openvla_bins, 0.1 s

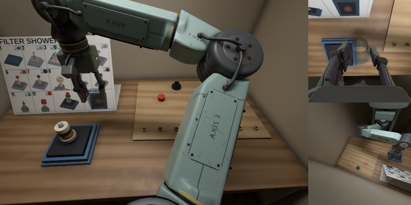R -194 -28 473, 1 72 69, 100 -3 2, 47. Base. Head -3 43. Camera 465, 0 -73 -69

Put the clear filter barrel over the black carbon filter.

114 134 114 128 128 128 90 128 128 128 128 128
